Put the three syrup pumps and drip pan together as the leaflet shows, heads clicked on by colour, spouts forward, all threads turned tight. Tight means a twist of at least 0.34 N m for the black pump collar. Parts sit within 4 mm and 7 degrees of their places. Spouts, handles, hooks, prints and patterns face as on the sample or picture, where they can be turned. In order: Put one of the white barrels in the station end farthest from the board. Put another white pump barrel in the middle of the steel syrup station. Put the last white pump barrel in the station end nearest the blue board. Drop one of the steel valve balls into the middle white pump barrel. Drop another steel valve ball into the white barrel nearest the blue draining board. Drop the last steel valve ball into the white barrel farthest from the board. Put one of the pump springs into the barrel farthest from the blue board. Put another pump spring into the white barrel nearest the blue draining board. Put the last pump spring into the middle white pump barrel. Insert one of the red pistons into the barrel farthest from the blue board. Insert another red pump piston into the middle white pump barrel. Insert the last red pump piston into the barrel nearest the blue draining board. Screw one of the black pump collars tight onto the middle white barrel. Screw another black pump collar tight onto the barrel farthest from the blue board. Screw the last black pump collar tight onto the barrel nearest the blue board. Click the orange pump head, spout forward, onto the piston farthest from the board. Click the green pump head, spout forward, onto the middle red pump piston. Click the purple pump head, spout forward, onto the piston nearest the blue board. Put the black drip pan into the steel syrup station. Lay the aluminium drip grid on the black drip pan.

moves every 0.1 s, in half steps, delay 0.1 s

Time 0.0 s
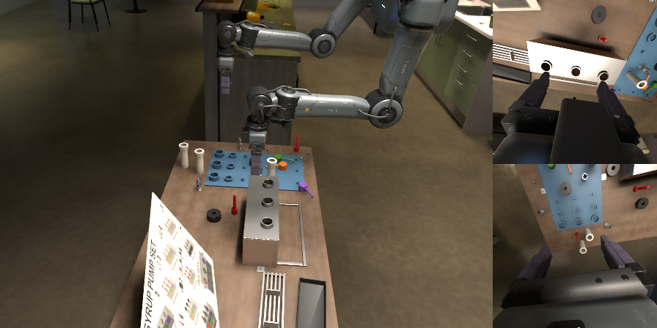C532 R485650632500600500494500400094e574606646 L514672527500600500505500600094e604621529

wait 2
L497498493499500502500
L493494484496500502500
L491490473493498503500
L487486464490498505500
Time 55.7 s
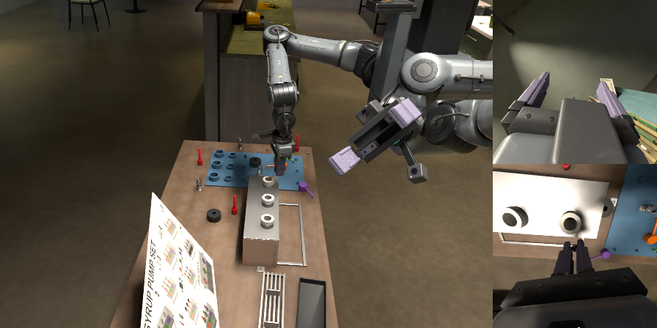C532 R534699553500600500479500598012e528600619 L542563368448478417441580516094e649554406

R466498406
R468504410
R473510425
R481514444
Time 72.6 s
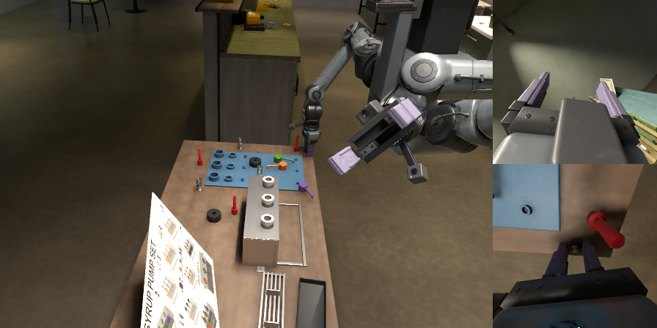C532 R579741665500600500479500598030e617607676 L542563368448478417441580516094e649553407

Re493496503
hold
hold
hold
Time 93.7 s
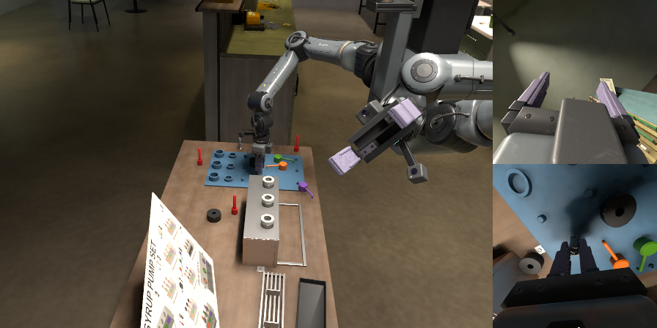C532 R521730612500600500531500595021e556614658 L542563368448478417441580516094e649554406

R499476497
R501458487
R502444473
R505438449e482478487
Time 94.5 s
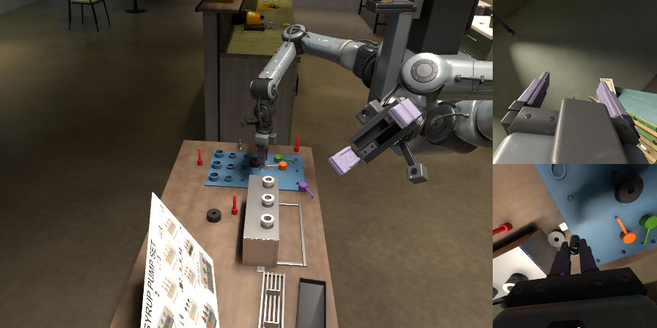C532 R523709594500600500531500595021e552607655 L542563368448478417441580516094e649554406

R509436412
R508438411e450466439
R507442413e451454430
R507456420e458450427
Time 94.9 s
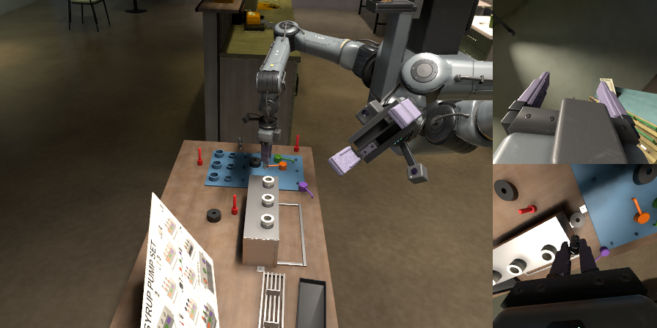C532 R525695575500600500531500595021e541601643 L542563368448478417441580516094e649554406

R508472430
R509492440500500500500
R505508447
R503516464
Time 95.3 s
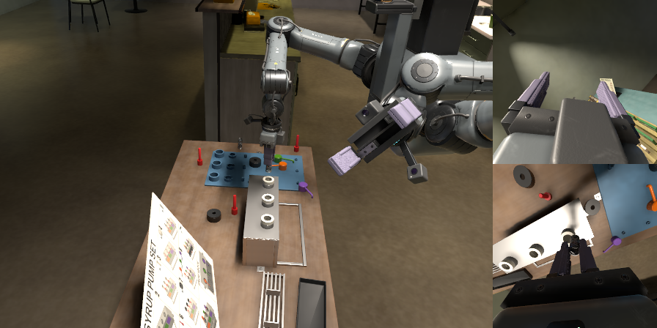C532 R526690560500600500531500595021e533594629 L542563368448478417441580516094e649554406

R502514482
hold
hold
R500500500
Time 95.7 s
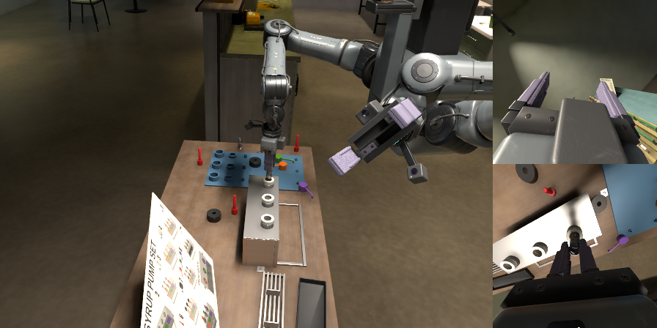C532 R527693556500600500531500595021e531596624 L542563368448478417441580516094e649554406

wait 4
R498506499
R497514501
R497516501
R500514500
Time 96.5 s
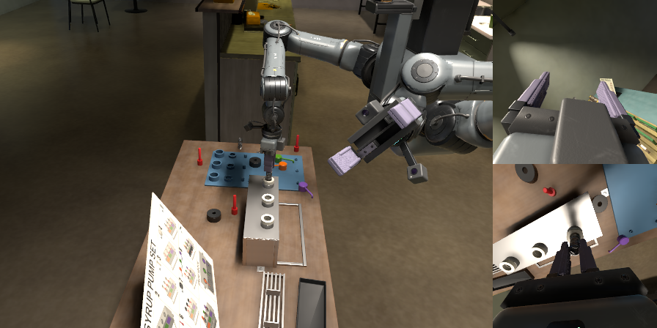C532 R526694556500600500531500595021e530597623 L542563368448478417441580516094e649554406

R500510500
R500504500
hold
hold
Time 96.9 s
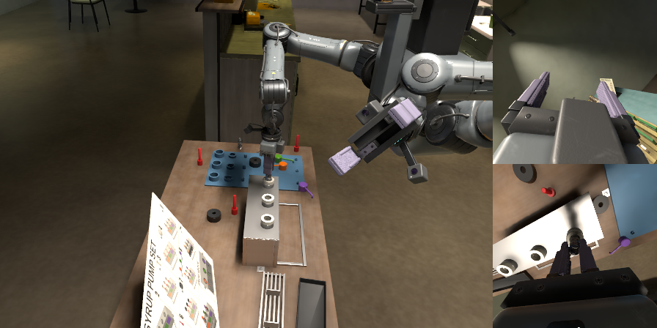C532 R526696556500600500531500595021e530598623 L542563368448478417441580516094e649554406

R500506500
R500514500
R500526500
R500532500
R500528500
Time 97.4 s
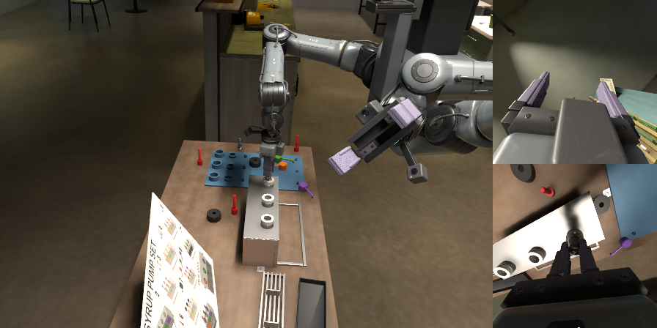C532 R526700556500600500531500595021e530600623 L542563368448478417441580516094e649554406

R500518500e498504496
R500508500
hold
hold
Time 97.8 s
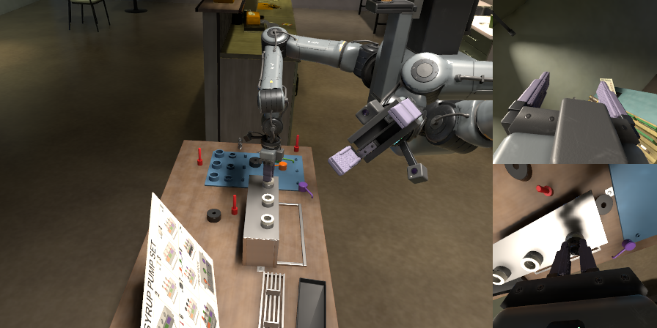C532 R526704556500600500531500595021e529602622 L542563368448478417441580516094e649554406

hold
R500500500500500500514
hold
hold
hold
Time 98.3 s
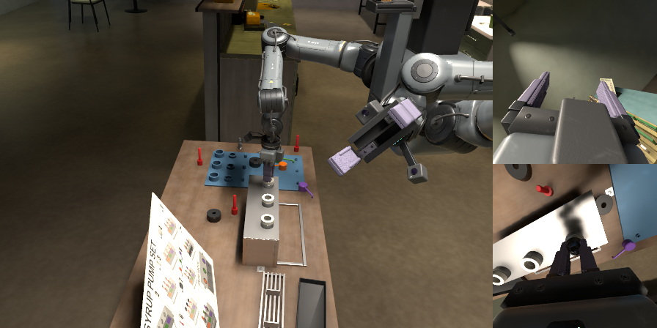C532 R526704556500600500531500595035e529602622 L542563368448478417441580516094e649554406

hold
hold
R499494502
R498484503
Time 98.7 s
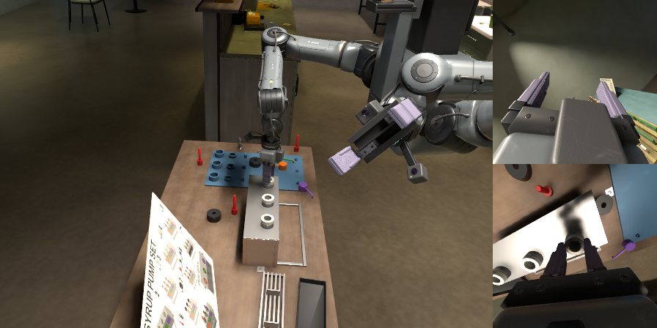C532 R526704556500600500531500595035e529602622 L542563368448478417441580516094e649554406

R497480517500500500503
R492482535
R488488561
R481496585
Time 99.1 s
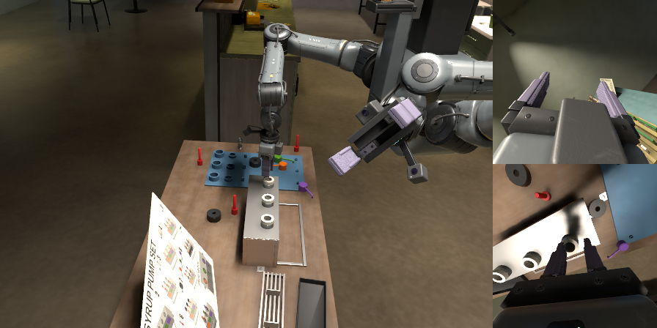C532 R524700564500600500531500595038e533599630 L542563368448478417441580516094e649554406

R478506597
R478514604e553500577
R477518606
R476522605
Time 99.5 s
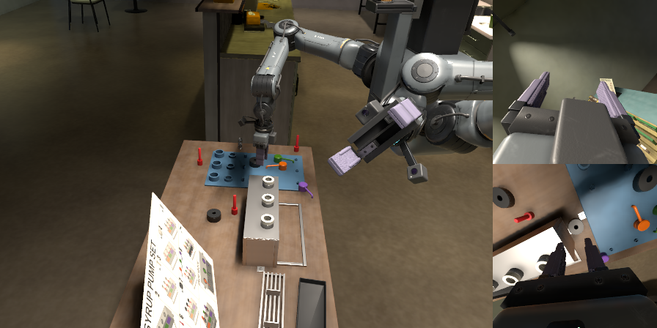C532 R520702583500600500531500595038e541600643 L542563368448478417442580516094e649554406

R477526606
R477526606
R477526606
R477526603
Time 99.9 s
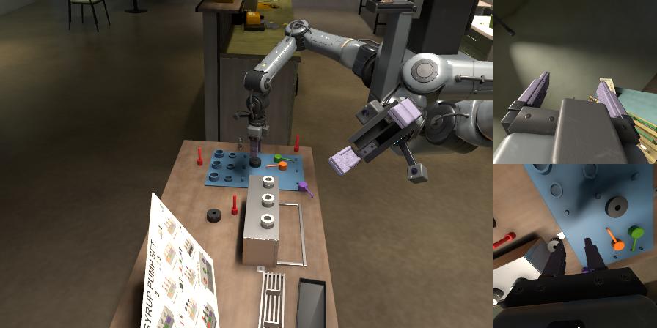C532 R515707607500600500531500595038e554603656 L542563368448478417442580516094e649554406

R477524603
R477524603
R477526606
R477526606e523518512
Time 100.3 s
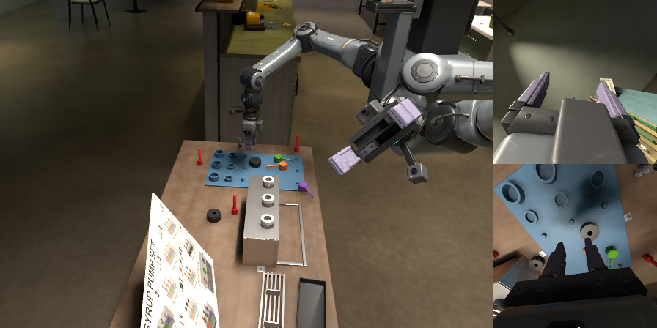C532 R510713630500600500531500595038e563606663 L542563368448478417441580516094e649554406

R476526605e514518508
R477526603
R477524603
R477524603
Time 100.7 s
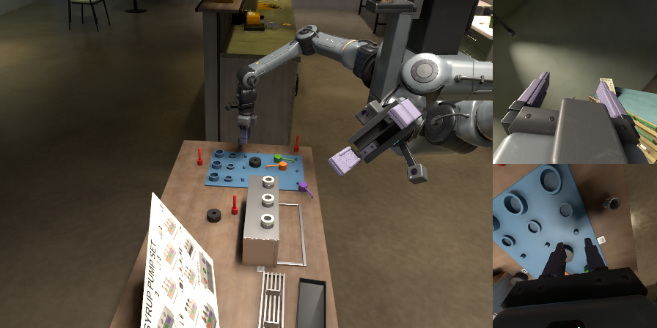C532 R505719653500600500531500595038e566609665 L542563368448478417442580516094e649554406

R479522592
R484518577
R486514557
R491510537
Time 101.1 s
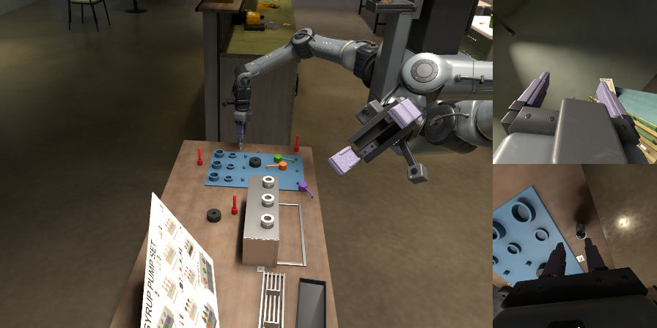C532 R500723672500600500531500595038e563612663 L542563368448478417441580516094e649554406

R496504518
hold
hold
hold
hold
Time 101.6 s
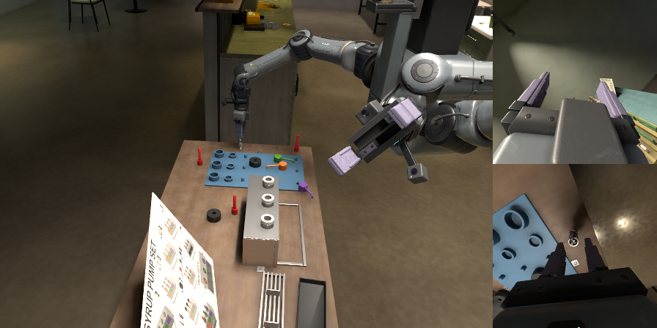C532 R500724676500600500531500595038e561613661 L542563368448478417441580516094e649554406

hold
R498508499
R498516496
R499526494
R498534496
